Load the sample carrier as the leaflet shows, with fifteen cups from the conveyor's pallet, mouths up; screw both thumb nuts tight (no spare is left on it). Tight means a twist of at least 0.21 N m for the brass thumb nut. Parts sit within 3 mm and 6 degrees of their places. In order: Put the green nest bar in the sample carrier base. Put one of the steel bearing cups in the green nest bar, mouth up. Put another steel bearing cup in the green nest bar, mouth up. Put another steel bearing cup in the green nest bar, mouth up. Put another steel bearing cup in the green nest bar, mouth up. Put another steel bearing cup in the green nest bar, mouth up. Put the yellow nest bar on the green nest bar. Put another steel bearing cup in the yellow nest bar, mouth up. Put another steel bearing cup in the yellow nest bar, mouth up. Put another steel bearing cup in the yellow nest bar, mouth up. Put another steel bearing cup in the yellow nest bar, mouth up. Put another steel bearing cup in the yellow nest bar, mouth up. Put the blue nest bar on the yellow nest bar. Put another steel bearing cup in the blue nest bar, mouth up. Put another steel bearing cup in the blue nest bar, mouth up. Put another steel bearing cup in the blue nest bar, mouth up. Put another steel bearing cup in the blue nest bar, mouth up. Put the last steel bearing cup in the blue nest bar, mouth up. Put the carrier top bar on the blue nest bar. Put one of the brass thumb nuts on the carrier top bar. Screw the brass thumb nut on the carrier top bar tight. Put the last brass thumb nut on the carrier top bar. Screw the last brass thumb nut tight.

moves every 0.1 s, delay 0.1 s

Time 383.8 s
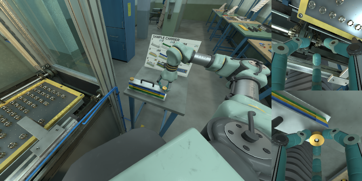C547 R547604352500600500584500446026t500479646i518510646m482511646e610551319 L357573246500600500453500588032t500524647i521488647m480488647e361539180 E473547

R501499499500575500500
R501499499500576500500
R500499499500576500500
R500499499500576500500
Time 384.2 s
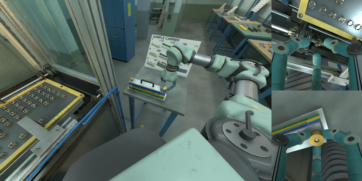C547 R547604352500600500516500401026t500479646i518510646m482511646e610553319 L357573246500600500453500588032t500524647i521488647m480488647e361539180 E473547

R500499499500575500500
R500498499500575500500
R500499499499575500500
R500499499499576500500
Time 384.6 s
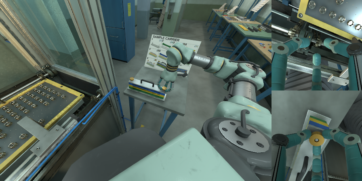C547 R547604352500600501437500422026t500479646i518510646m482511646e609555319 L357573246500600500453500588032t500524647i521488647m480488647e361539180 E473547

R500499499500576500500
R500499499500576500500
R501499499500575500500
R501499499500575500500
